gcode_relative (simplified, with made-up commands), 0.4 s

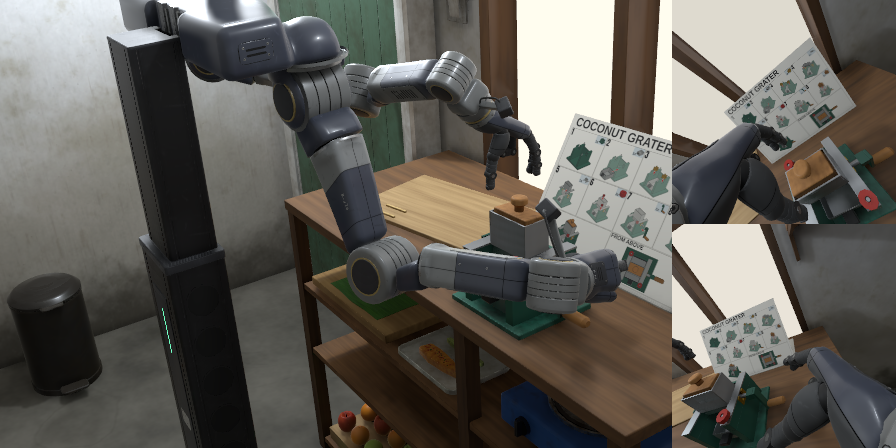R 353 -513 216, 27 82 -50, 95 -31 -1, 96, tips 15 -12 123, 24 106 124, 7 107 126, -10 40 66, -21 39 59. L 443 -261 274, 1 0 -100, -100 -3 -1, 85, tips 15 3 124, 24 -97 126, 7 -97 126, -10 -41 66, -22 -39 59. Base. Camera -478 -1396 870, 40 82 -42, 87 -48 -10

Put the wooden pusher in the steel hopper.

T1 G91 G1 X0.0 Y0.3 Z0.2
T2 G91 G1 X-63.9 Y38.0 Z37.6 A0.0 B0.0 C0.0 S95.5
T2 M100 (index) 0.4 -3.8 -0.9
